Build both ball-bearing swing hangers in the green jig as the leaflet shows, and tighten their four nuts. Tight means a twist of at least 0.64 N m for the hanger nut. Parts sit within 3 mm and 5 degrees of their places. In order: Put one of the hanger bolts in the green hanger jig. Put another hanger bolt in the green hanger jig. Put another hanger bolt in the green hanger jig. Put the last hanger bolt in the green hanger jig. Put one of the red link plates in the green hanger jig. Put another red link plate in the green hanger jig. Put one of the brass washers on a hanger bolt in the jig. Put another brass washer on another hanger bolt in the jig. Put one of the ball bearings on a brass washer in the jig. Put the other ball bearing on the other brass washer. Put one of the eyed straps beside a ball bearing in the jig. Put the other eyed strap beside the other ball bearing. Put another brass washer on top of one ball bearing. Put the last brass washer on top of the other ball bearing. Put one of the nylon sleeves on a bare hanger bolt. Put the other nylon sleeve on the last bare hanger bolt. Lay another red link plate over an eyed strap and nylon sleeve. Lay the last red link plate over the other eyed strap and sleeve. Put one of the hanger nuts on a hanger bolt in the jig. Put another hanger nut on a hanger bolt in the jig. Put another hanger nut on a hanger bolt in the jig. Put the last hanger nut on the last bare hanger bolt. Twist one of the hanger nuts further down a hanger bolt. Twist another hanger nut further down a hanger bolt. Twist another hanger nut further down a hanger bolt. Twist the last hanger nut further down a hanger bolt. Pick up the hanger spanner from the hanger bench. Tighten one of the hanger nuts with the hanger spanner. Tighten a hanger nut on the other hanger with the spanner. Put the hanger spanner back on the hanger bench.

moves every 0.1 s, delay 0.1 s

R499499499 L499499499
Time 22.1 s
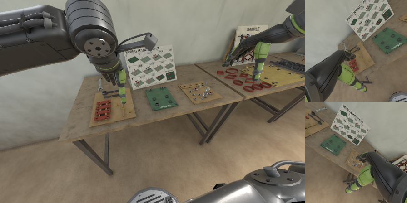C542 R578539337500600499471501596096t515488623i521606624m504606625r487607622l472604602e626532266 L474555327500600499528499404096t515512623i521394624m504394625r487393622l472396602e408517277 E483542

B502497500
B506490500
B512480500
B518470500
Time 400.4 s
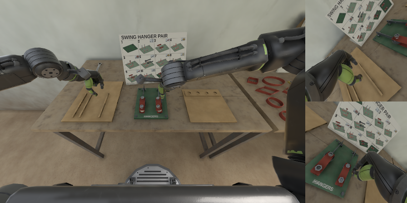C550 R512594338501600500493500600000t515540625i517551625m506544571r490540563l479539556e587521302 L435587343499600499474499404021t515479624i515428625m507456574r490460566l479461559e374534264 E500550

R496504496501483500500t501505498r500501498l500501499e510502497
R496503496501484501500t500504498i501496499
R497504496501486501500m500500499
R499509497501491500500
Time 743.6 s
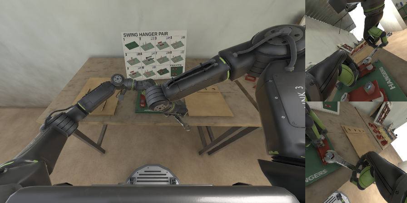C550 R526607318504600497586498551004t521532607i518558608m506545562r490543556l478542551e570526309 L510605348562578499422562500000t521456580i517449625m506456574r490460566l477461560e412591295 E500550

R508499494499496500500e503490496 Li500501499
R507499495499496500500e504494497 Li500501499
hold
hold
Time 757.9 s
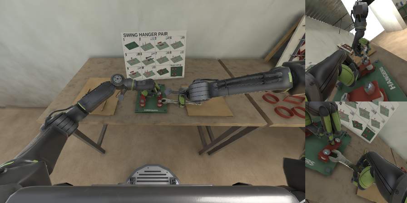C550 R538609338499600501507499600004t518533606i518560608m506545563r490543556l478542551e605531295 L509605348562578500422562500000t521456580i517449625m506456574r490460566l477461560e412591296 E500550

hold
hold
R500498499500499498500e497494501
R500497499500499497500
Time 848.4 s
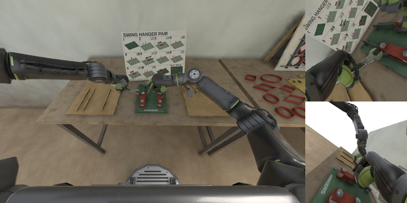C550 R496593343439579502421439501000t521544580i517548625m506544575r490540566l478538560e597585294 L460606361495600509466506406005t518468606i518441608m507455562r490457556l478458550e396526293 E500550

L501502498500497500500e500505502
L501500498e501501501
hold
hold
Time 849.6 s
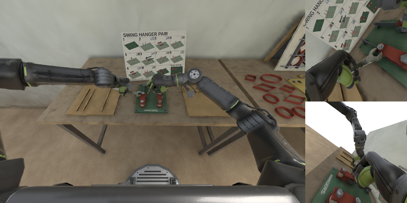C550 R496593343439579502421439501000t521544580i517548625m506544575r490540566l478538560e597585294 L462609361495599509469507405004t516467606i518441608m507455562r490457556l478458550e397532295 E500550

hold
R488505499
R478512500
R481518500
R490519499
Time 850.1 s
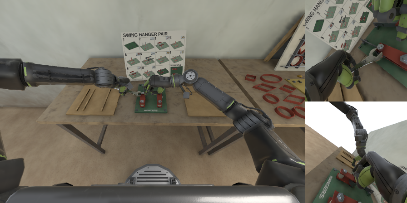C550 R490597343439579501421439501000t521544580i517548625m506544575r490540566l478538560e592588295 L462609361495599509469507405004t516467606i518441608m507455562r490457556l478458550e397532295 E500550

R497518499500501500500
R500514499
R501512499 L501497499500499501500
R500511499 L501496499501497503500
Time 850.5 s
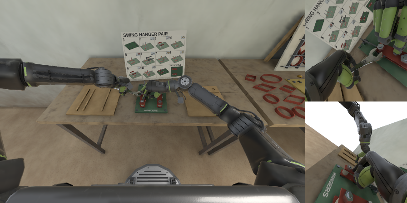C550 R489604344439579502421439502000t521544580i517549625m506544575r490540566l478538560e591592294 L462609361495599509469507405004t516467606i518441608m507455562r490457556l478458550e397532295 E500550

R500510499 L502496499501497503500
L503498500501497502500
Ri501496499 L502499499
R499509499 L501499496
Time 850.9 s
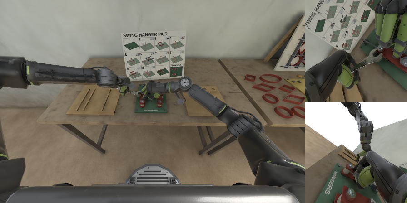C550 R489604344438578502422438502000t521544580i517551625m506544575r490540566l478538560e590592294 L462608361491599510473507404004t515467606i518441608m507455562r490457556l478458550e399531297 E500550

Ri501495498 L501498493500497500500
L501498492500493500500
Ri500495498 L501499491500491500500
Ri500497499 L501499491500490500500
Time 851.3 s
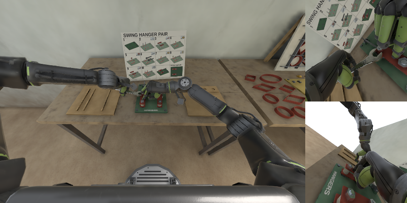C550 R489604344438578502422438502000t521544580i517549625m506544575r490540566l478538560e590592294 L462608359490599510480507402004t516467606i518440608m507455562r490457556l478458550e399531297 E500550

L502499491500490500500
L502499492500492500500
L503499494500494500500
L504499496499495500500
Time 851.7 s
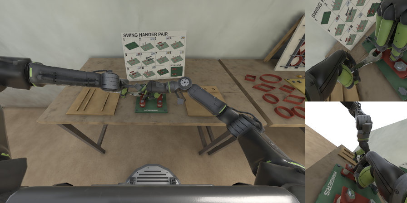C550 R489604344438578502422438502000t521544580i517549625m506544575r490540566l478538560e590592294 L462608356489599508493508401004t516467606i518440608m507455562r490457556l478458550e400531298 E500550

L504499497499496500500t502492496
L503499497500496500500
L503499499500500500500
Ri501496499 L503499503500504500500e502497500
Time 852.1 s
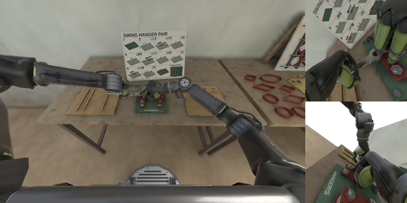C550 R489604344438578502422438502000t521544580i517549625m506544575r490540566l478538560e590592294 L464608354489599507499507400005t516468607i518441608m507455562r490457556l478458550e402531299 E500550

L502499503
Ri501495498 L502498500500500500500
Ri501494498 L501499499500499500500
Ri501493497
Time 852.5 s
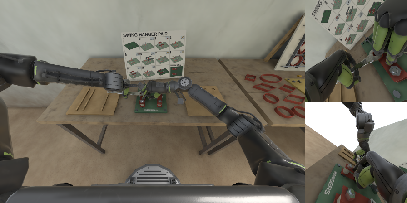C550 R489604344438578502422438502000t521544580i517551625m506544575r490540566l478538560e590592294 L465608355489599507497507400005t517468607i518441608m507455562r490457556l478458550e403530300 E500550

Ri501493498
Ri501493497
Ri501491497
Ri501492497
L502499500
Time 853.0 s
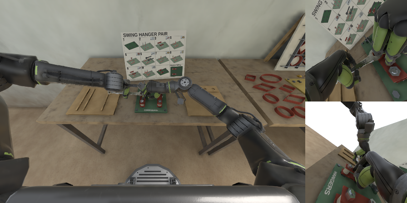C550 R489604344438578502422438502000t521544580i517550625m506544575r490540566l478538560e590592294 L464608355489599507497507400005t517468607i518441608m507455562r490457556l478458550e403530300 E500550

Ri501491497 L505498501
Ri501492497 L506498503501502500500
L504499506501507501500
L502499509500511500500
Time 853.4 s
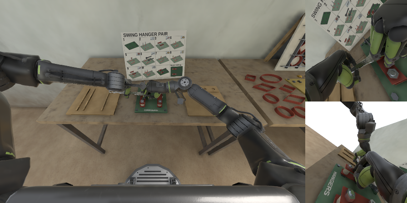C550 R489604344438578502422438502000t521544580i517549625m506544575r490540566l478538560e590592294 L466608357489599509490508401005t517468607i518441608m507455562r490457556l478458550e404531301 E500550

L502498509500513500500
L501498507500510500500
hold
hold
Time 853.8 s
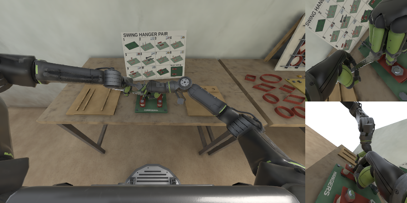C550 R489604344438578502422438502000t521544580i517549625m506544575r490540566l478538560e590592294 L467608360490599509479507403005t517468607i518441608m507455562r490457556l478458550e402531299 E500550

Ri502491496
hold
Ri502490496 L501499502500503500500
Ri501493498 L502499505500507500500
L503499507500510500500e499498499
